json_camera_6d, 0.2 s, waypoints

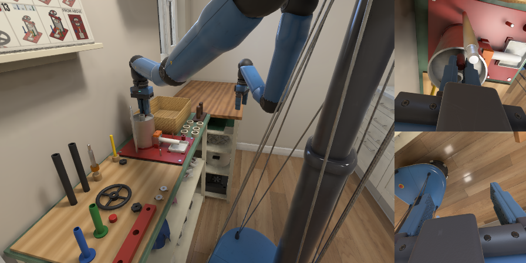R 258 -156 1192, -1 88 47, 53 -39 75, 94. L -260 -100 994, -1 89 46, 97 11 -20, 13. Base. Camera 557, 1 -88 -47
{"right": {"position": [0.258, -0.156, 1.192], "rotation": [-0.848, -0.252, 0.465, 0.529, -0.392, 0.753], "gripper": 0.094}, "left": {"position": [-0.260, -0.100, 0.994], "rotation": [0.229, -0.450, 0.863, 0.973, 0.113, -0.199], "gripper": 0.013}, "base": [0.000, 0.000, 0.000]}

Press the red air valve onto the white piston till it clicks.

{"right": {"position": [0.259, -0.156, 1.192], "rotation": [-0.848, -0.252, 0.465, 0.529, -0.392, 0.753], "gripper": 0.094}, "left": {"position": [-0.260, -0.092, 0.999], "rotation": [0.229, -0.450, 0.863, 0.973, 0.113, -0.199], "gripper": 0.000}, "base": [0.000, 0.000, 0.000]}
